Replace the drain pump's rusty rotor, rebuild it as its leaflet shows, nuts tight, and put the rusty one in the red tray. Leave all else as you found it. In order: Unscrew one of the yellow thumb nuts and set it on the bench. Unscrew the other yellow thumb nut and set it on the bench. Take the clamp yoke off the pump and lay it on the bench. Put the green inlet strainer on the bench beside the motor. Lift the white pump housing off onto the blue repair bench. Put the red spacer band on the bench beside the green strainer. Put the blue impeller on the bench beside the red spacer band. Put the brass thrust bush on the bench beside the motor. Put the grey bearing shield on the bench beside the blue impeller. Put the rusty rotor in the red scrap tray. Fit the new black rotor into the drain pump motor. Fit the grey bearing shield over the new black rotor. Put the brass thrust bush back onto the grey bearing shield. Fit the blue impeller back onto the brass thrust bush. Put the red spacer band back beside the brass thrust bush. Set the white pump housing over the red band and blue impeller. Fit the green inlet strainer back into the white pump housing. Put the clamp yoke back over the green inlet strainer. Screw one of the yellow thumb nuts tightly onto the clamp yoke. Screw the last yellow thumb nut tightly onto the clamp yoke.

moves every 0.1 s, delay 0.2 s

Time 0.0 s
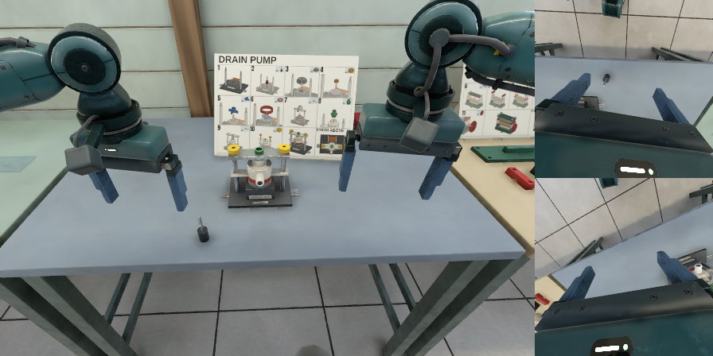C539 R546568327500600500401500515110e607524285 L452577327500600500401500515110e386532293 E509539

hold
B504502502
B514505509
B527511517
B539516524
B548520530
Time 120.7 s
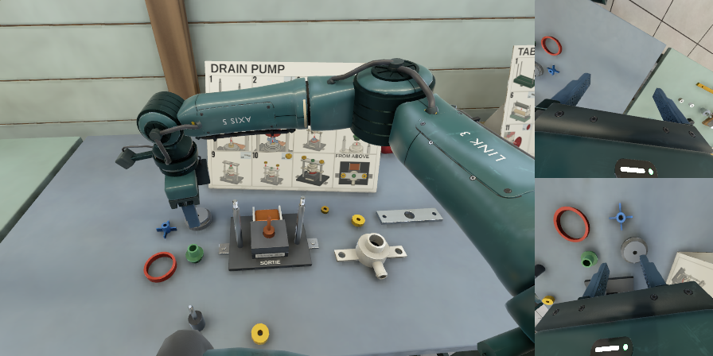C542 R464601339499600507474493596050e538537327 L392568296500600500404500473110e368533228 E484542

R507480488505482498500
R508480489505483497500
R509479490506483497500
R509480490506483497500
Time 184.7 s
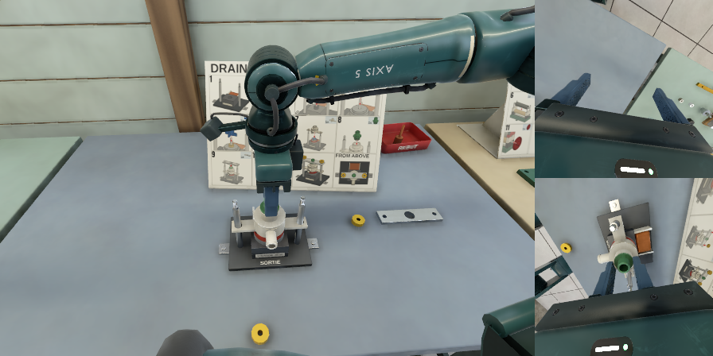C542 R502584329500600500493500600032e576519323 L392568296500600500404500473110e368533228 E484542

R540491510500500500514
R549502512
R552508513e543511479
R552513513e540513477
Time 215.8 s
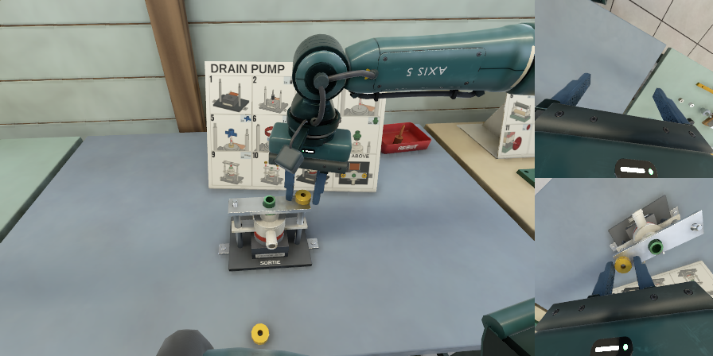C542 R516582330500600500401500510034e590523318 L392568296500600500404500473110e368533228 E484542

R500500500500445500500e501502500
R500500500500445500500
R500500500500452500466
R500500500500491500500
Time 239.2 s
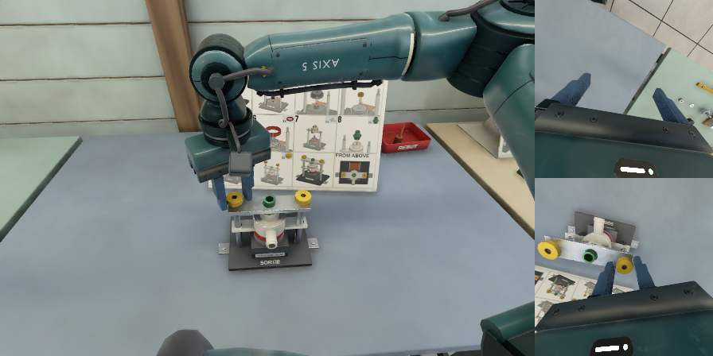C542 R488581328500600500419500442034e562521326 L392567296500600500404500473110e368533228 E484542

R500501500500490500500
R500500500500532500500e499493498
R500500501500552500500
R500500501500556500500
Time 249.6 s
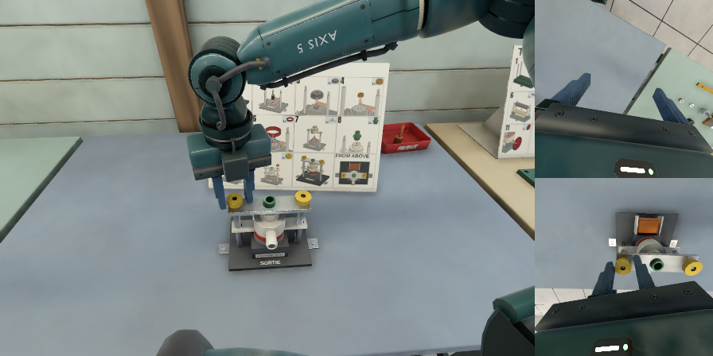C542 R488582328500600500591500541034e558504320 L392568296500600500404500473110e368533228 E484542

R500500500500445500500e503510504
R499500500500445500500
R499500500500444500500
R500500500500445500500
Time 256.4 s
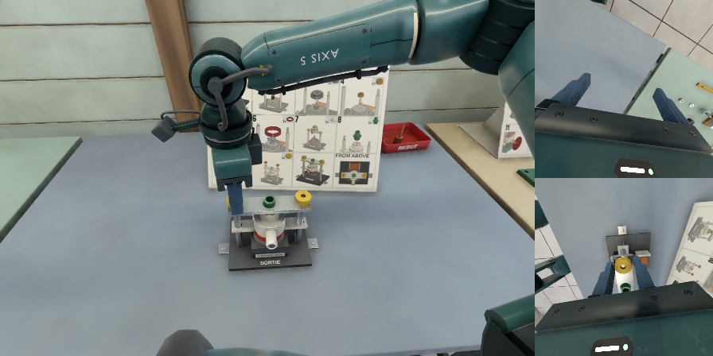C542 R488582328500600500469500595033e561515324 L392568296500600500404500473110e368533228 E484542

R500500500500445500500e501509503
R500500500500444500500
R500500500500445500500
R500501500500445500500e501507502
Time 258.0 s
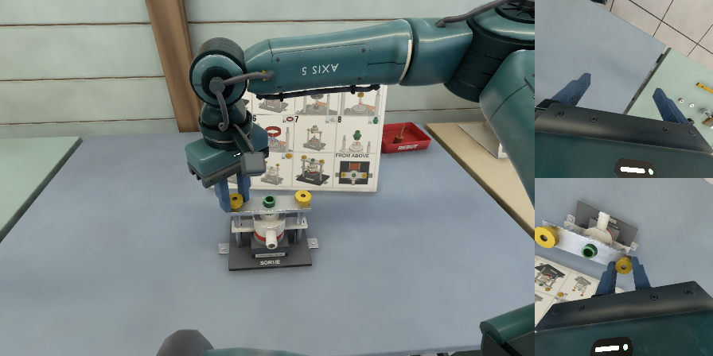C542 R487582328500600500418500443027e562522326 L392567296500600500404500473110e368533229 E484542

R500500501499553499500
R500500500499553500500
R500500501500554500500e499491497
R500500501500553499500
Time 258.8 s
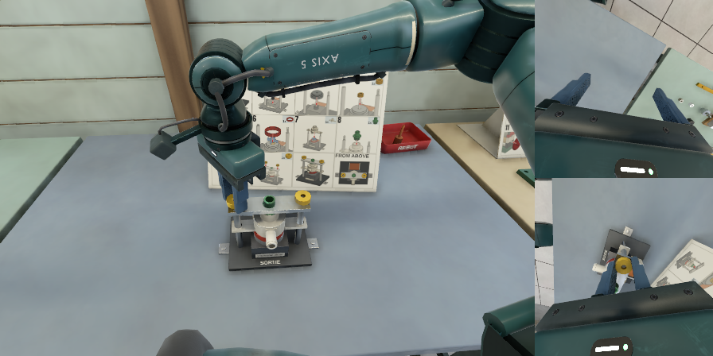C542 R487583328500600500447500585027e561516325 L392568296500600500404500473110e368533229 E484542

R500500501499553500500
R500500501499554500500e496487495
R500500501499554500500
R500500501499554500500
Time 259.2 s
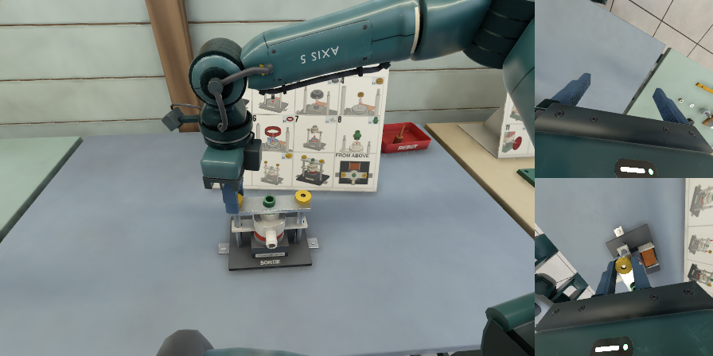C542 R487582327500600500522500597027e560512323 L392567296500600500404500473110e368533229 E484542

R500500501499553500500
R501500501499554500500
R501500501500554500500e495486493
R501500501500554500500
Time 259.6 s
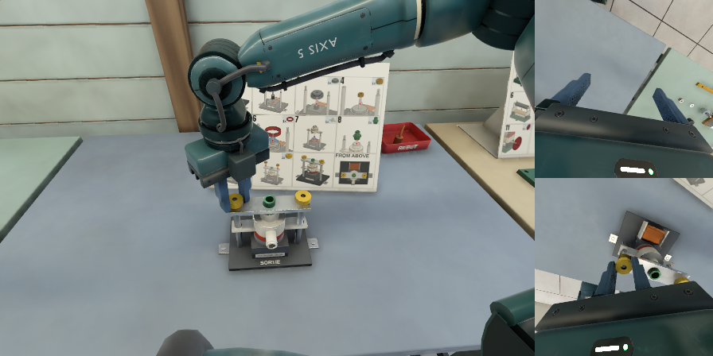C542 R487583327500600500585500552027e559506321 L392567296500600500404500473110e368533229 E484542

R501500501500554499500
R501500501500555499500
R501500500500552500500e492484490
R500500499500532500500
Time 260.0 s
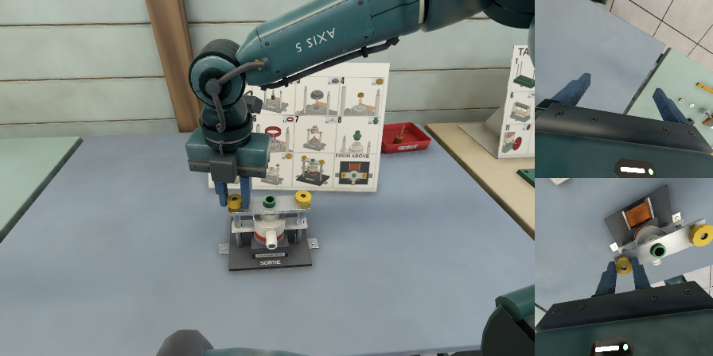C542 R487583328500600500597500476027e557501318 L392568296500600500404500473110e368533229 E484542

R500500500499513500500
hold
hold
R500500500500516500500
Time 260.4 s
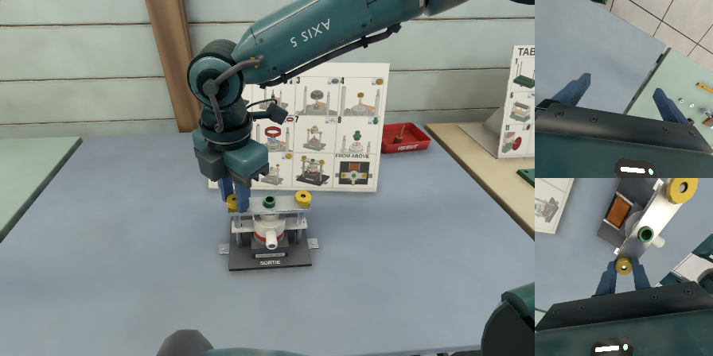C542 R488583328500600500575500434026e554497315 L392568296500600500404500473110e368533229 E484542

R500500501500528500500
R500500500500522500500
hold
hold
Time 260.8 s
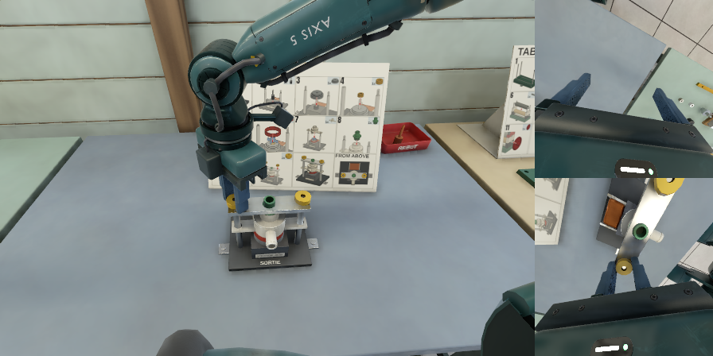C542 R488583328500600500560500420027e554496314 L392568296500600500404500473110e368533228 E484542

hold
R499499500500501500513
hold
hold
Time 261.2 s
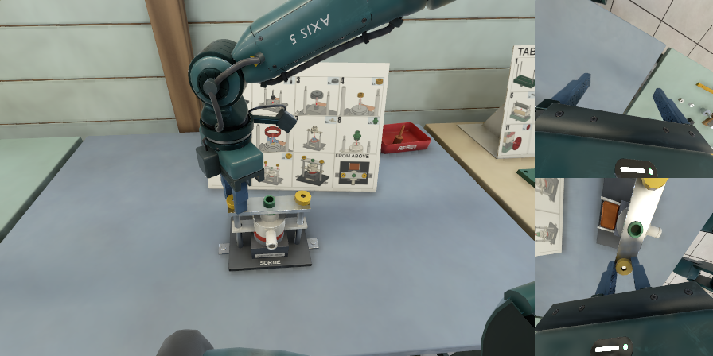C542 R488583327500600500554500416026e553495314 L392568296500600500404500473110e368533228 E484542

hold
R502494500500499500500
R504481500500498500500
R514473499500495500540
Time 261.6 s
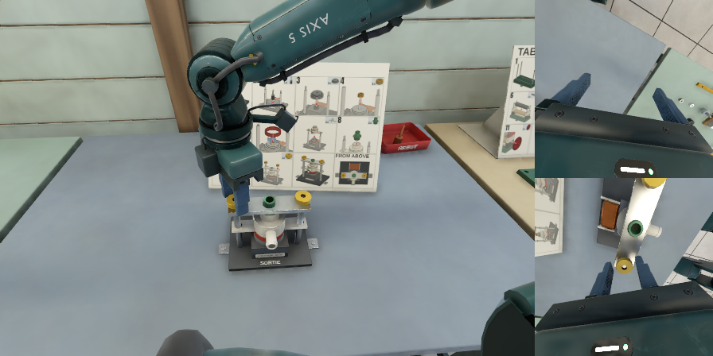C542 R488582327500600500554500416039e553495314 L392568296500600500404500473110e368533228 E484542

R530474497500489500540
R543480495500484500540
R549486494500482500540
R551490494500482499540
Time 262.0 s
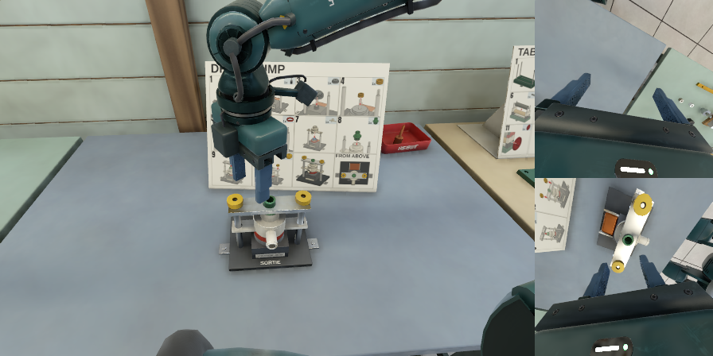C542 R497572327499600500563500423058e562492311 L392568296500600500404500473110e368533228 E484542

R552493494500482499538e556519489
R552495494500482499500
R552497494500482499500
R545497494500485499500e546530483
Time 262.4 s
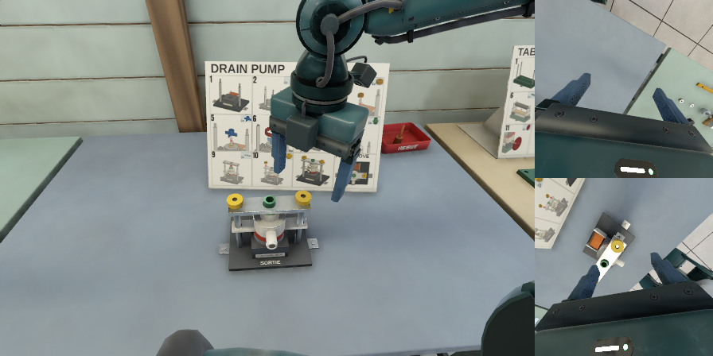C542 R519568324499600500582501443094e586495306 L392568296500600500404500473110e368533228 E484542

R535498496499490499500e535529488
R523499498499494499500
R510499499
hold
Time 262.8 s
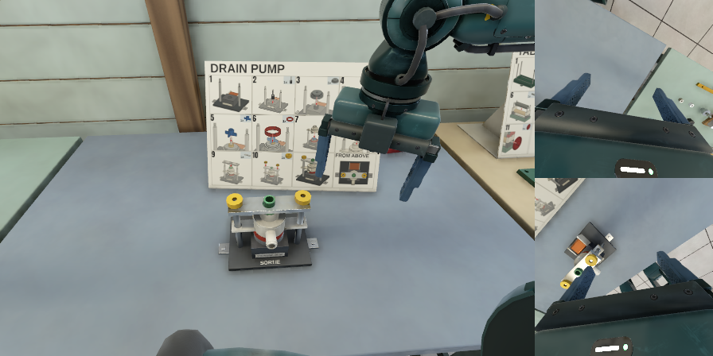C542 R536567322500600500592500460110e606508299 L392567296500600500404500473110e368533228 E484542

hold
hold
hold
hold
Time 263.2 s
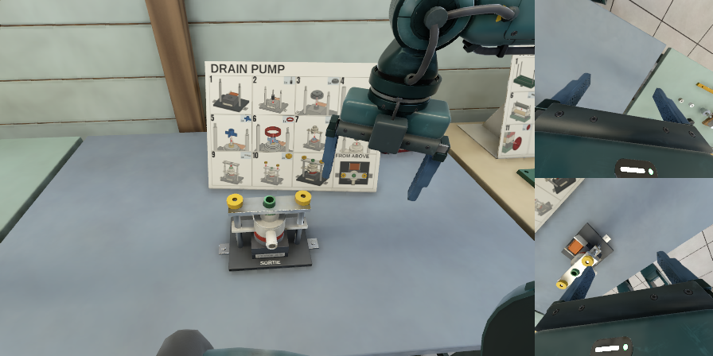C542 R538567322500600500592500461110e608509298 L392568296500600500404500473110e368533228 E484542

hold
hold
hold
hold
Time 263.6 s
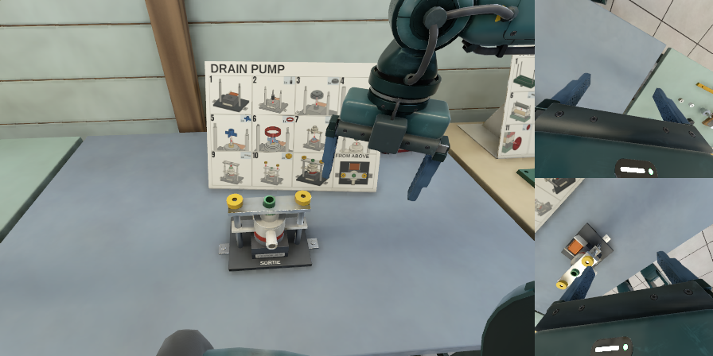C542 R538567322500600500592500461110e608509298 L392568296500600500404500473110e368533228 E484542

hold
hold
hold
hold
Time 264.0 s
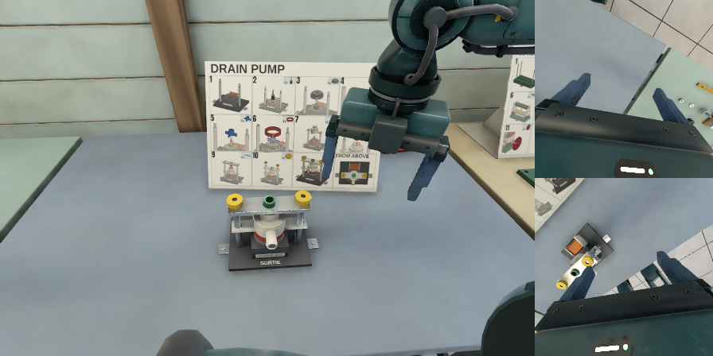C542 R538567322500600500592500461110e608509298 L392568296500600500404500473110e368533228 E484542

done
